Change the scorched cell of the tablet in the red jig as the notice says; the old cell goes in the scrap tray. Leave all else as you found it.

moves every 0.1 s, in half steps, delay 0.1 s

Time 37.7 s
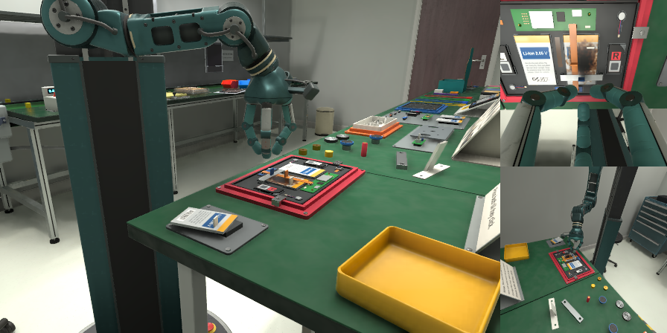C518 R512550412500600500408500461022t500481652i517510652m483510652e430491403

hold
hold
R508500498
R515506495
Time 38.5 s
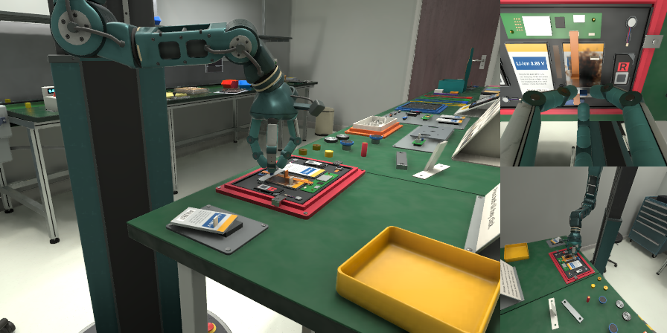C518 R515556411500600500408500461022t500481652i517510652m483510652e433493403

R500510500
hold
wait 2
Rt500505500i496498500m504498500
hold
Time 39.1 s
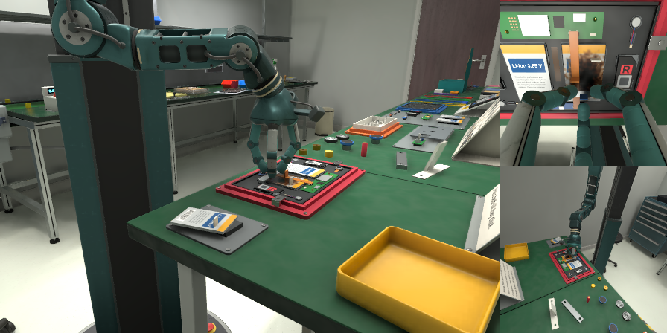C518 R515557411500600500408500461022t500481652i517510652m483510652e433493403

Rt500505500i496498500m504498500
Rt500505500i496497500m504497500
Rt500505500i496498500m504498500
Rt500505500i496497500m504497500
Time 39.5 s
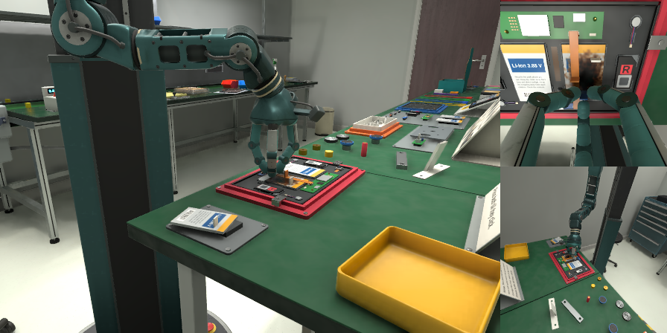C518 R515557411500600500408500461012t500487653i513507653m487507653e433493403

Rt500500499i495497500m505497500
Ri499500500m505497500
Rt500502499i498499499m501499499
Rt500515493i483490489m515491489
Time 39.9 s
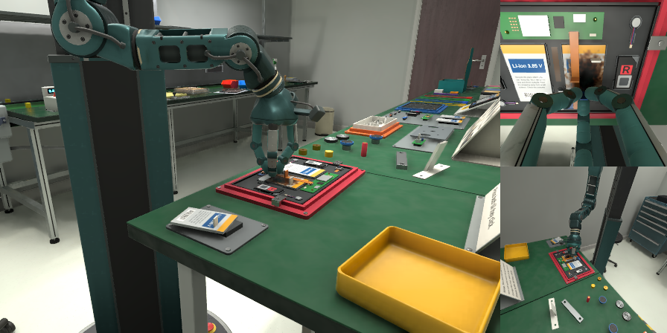C518 R515557411500600500408500461006t500488652i510506653m492505653e433493403

Rt500525486i471483477m527485477
Rt500525485i470483475m529484476
Ri472484477m529483476
Rt500524483i470483473m533481470
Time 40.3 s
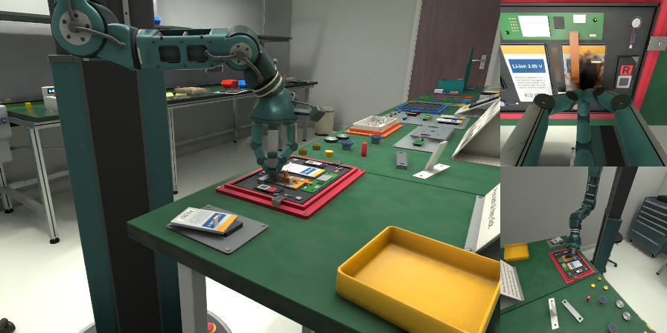C518 R515557411500600500408500461000t500493651i506504651m492505652e433493403

Rt500527481i467482469m536480466
Rt500529478i465480465m538478461
Ri465481465
Rt500529478i465480464m537479463
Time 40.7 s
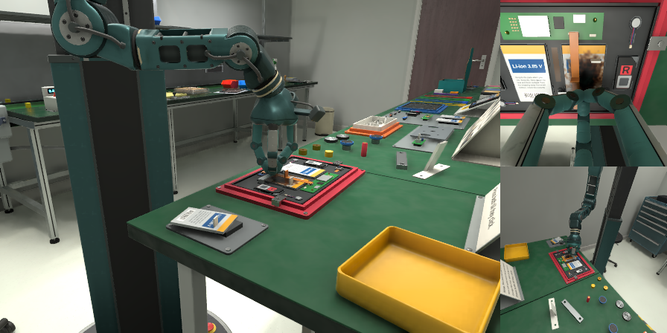C518 R515557411500600500408500461000t500493651i506503651m492504652e433493403

R500496500
R500494500
R500492500t500527480i467481467m535480466
R500488500t500522485i472484475m530483474
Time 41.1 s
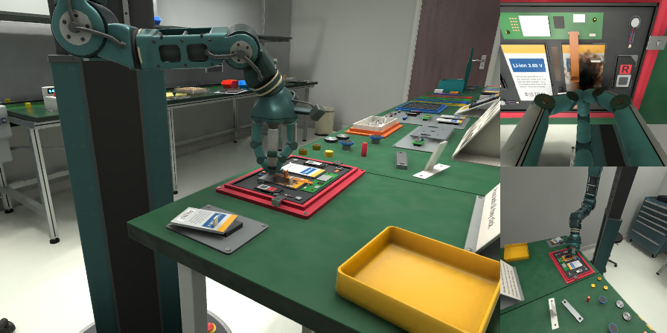C518 R515557411500600500408500461000t500494651i506503651m492505652e433493403

R500484500t500520486i474485477m529483476
R500482500
R500480500
R500484500
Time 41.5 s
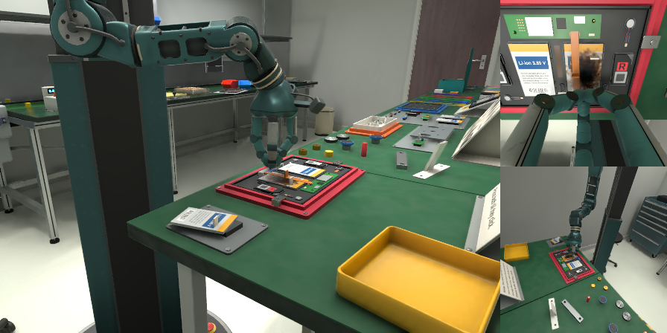C518 R515553411500600500408500461000t500493651i506503651m492505652e433493403

hold
hold
hold
R506494490t500516490i479488484m523487482
R511490477t500512493i484491488m519489487
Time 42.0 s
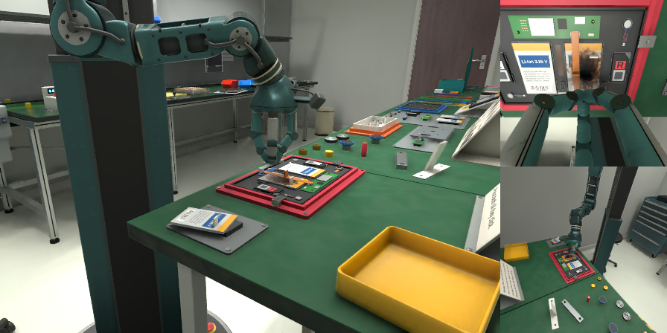C518 R515552411500600500408500461000t500493651i506503651m492505652e433493403

R522490455t500510495i487493491m516491490
R533492431t500508496i489494493m513492492
R540494412t500507496i491495494m511493493
R546498402t500506497i492495495m510494494
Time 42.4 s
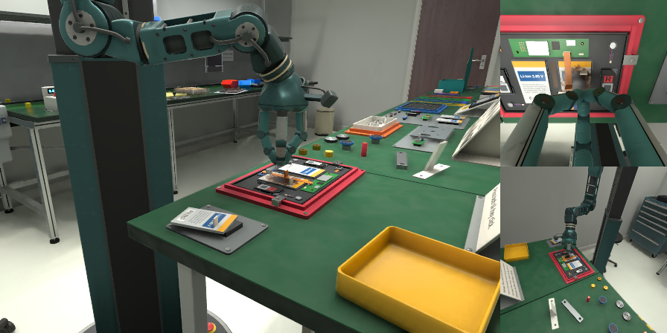C518 R519550401500600500408500461001t500492652i507504652m491505652e438493403

R547500400i493496496m509495495
R544502401t500505498
R542514404i494496497m508495496
R538526415t500505498
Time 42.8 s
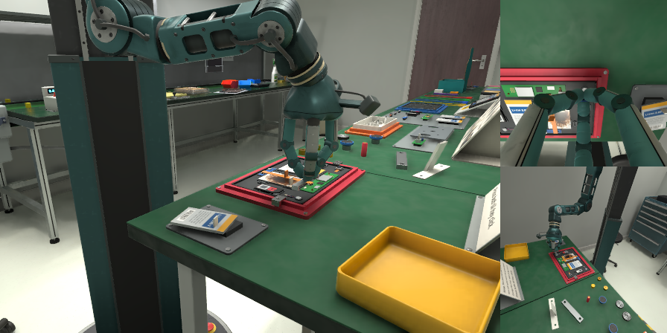C518 R529550380500600500408500461002t500492652i507504652m491505652e452491397

R526538443t500505497i493496496
R513544470t500506497m509495495
R504536489i492495495m510494494
R501520498
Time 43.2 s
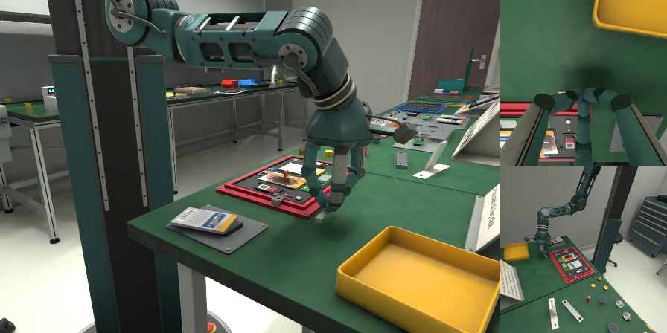C518 R535558367500600500408500461002t500492652i508504652m491505653e462488390

Rt500505497i493496496m508495495
Rt500504498i495497497m507496496
hold
hold
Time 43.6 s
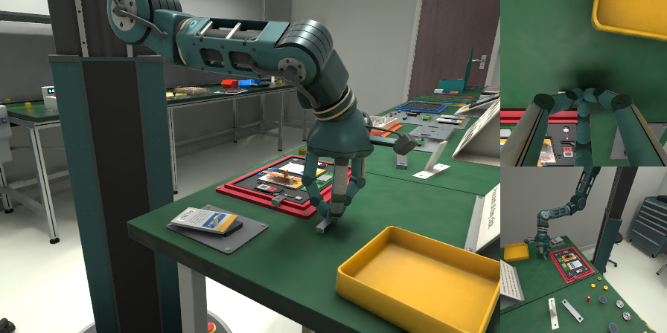C518 R535560366500600500408500461002t500492652i508504652m491505653e462488390

R500502500t500502499i497498498m503498498
Rt500501500i499500500m501500500
R500502500t500499500i501500500m499500500
Rt500498500i501501500m499501500
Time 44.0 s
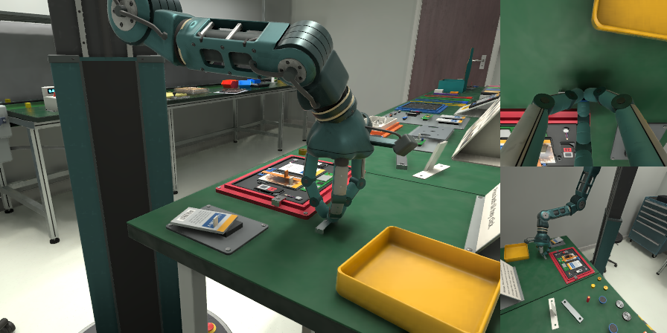C518 R535560366500600500408500461004t500491652i508505652m490506653e462488390

Rt500497500i502501500m498501500
R499498502t500497500i503502500m498501500
R499490502t500492500i508504500m493504500
R499478502m495503500
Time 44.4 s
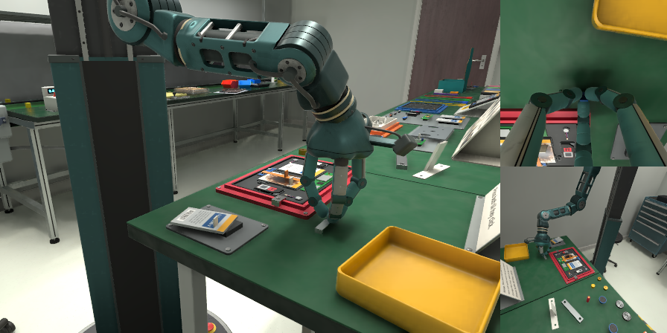C518 R535560366500600500408500461009t500488652i510506652m488507653e462488390

R497466510
R493462524t500498500
R485468549t500499500
R477478575
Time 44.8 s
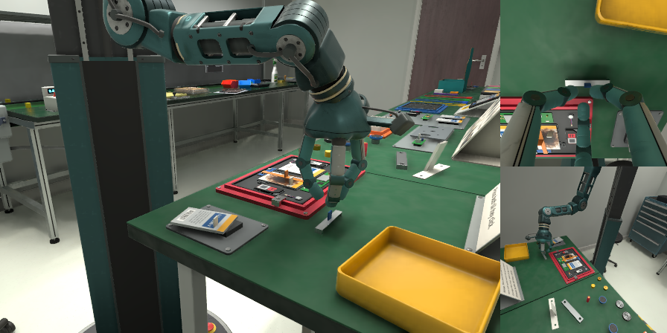C518 R534553370500600500408500461021t500481652i517510652m484509653e460489392

R471490590
R471496594
R471498594
R472500592
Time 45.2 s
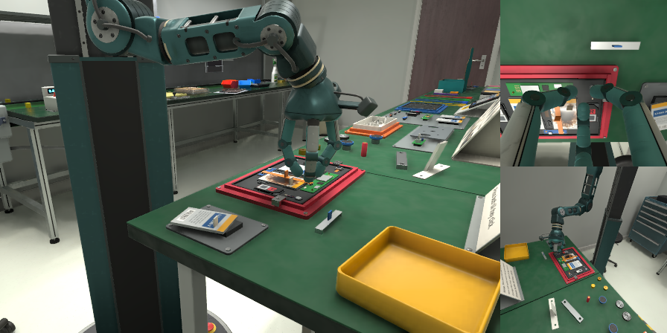C518 R528551390500600499408500461022t500481652i517510652m483510653e449492399

R474502584
R479504571
R485504549
R490506529
